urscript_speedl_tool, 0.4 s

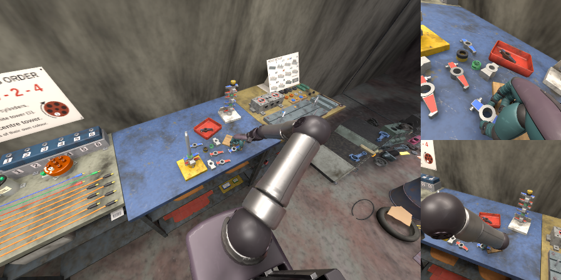R 155 765 607, -24 95 -18, -72 -6 69, 13, tips 15 26 124, 16 64 125, 7 43 72, -10 40 65, -21 40 58. Base. Head -19 48. Camera 1638, 0 75 66, 100 0 0

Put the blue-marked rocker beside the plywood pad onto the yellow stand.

speedl(in_tool([0.043, 0.008, -0.115, 0.00, 0.00, 0.00]), a=5)
rq_move(255)
set_thumb([0.003, 0.010, -0.004])
set_index([0.001, -0.009, -0.002])
set_middle([0.000, 0.000, -0.007])
set_ring([0.000, 0.000, -0.007])
set_little([0.001, 0.000, -0.008])
set_base([0.000, 0.000, 0.000])
set_head([0.00, 0.00])
